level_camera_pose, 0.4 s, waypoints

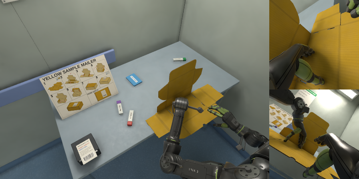R 428 855 505, -57 57 60, -37 -82 43, 96, tips 15 -12 123, 21 104 125, 4 106 125, -13 107 121, -28 104 102. L 267 890 586, 0 100 1, -39 1 -92, 88, tips 15 5 124, 21 -98 126, 4 -99 125, -13 -99 122, -28 -98 106. Base. Camera 1687, -4 75 66, 100 5 0
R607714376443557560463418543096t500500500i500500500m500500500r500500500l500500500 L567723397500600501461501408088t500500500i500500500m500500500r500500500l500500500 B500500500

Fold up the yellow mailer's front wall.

R608716376442551563467414539096i500501500 L566725395500600497461497408073i500499500m501511501r500501500l500499500
